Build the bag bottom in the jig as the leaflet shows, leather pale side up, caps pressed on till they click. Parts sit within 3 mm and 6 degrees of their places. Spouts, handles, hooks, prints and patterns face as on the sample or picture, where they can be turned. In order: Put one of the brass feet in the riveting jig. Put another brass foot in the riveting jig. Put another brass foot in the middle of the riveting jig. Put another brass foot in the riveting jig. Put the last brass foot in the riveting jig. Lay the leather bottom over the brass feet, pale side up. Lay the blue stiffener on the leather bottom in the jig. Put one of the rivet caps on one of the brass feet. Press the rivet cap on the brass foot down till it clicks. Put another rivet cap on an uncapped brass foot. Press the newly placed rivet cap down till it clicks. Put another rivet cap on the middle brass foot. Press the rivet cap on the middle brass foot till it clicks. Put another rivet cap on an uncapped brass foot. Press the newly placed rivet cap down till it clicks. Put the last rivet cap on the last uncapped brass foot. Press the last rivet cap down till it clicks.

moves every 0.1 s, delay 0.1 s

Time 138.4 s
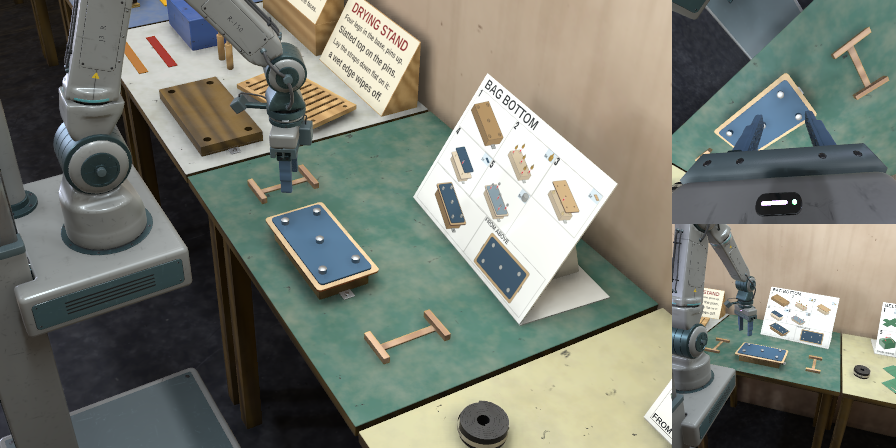C536 R481731599501600500511500599059e419612587

R503486502
R501495501
R500499500
hold
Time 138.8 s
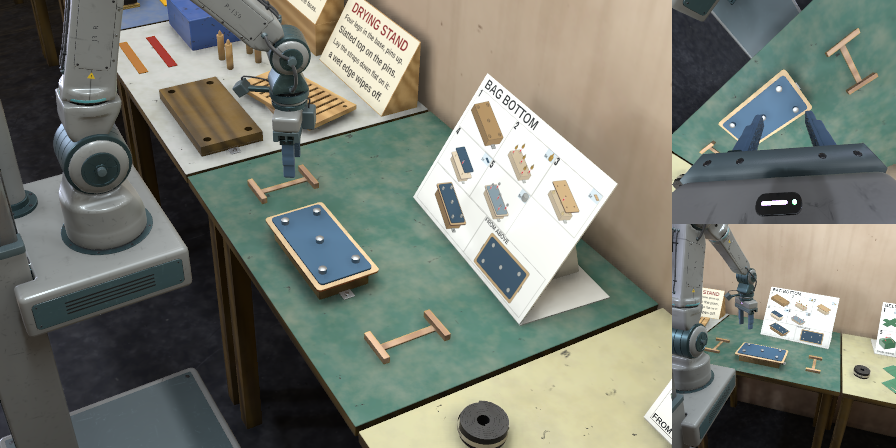C536 R482725600500600500511500599059e415611585

R501500500
hold
R500500500
hold
hold
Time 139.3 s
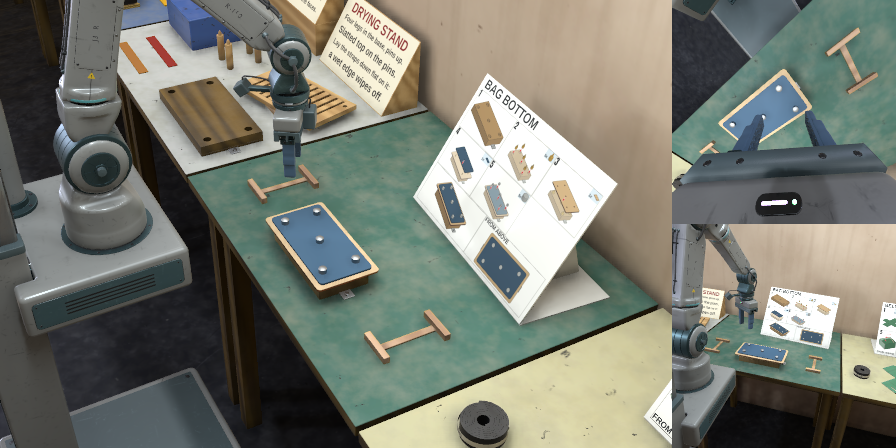C536 R482725600500600500511500599059e415611585

hold
hold
hold
hold
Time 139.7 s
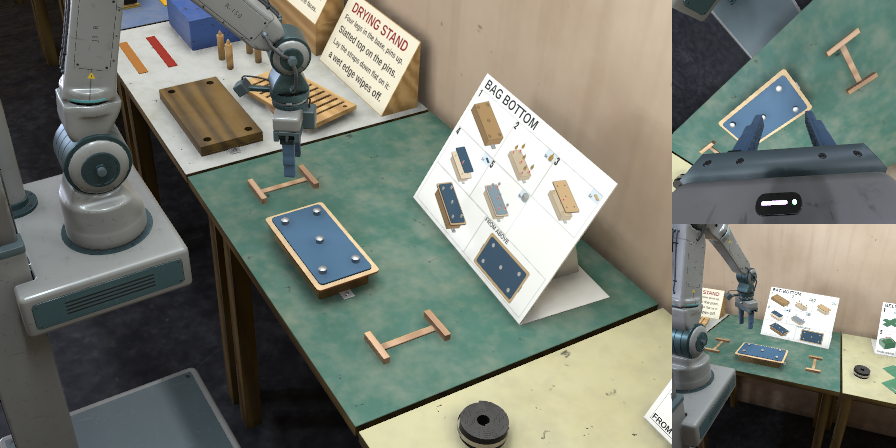C536 R482725600500600500511500599059e415611585

hold
hold
hold
hold
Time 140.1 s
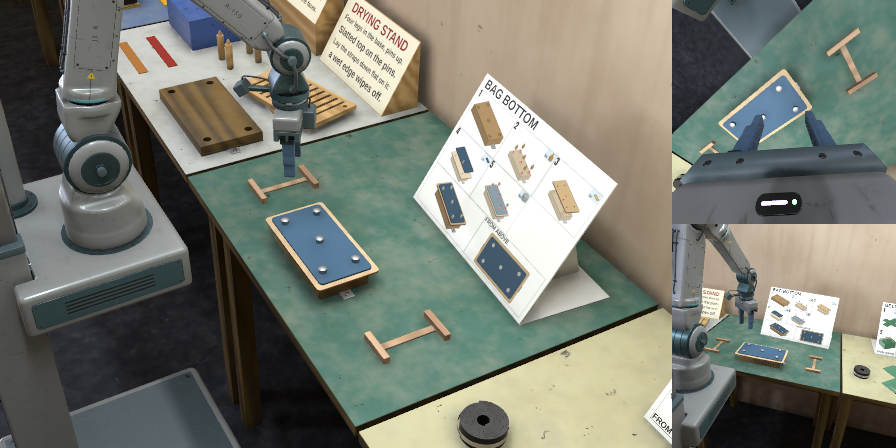C536 R482725600500600500511500599059e415611585

done
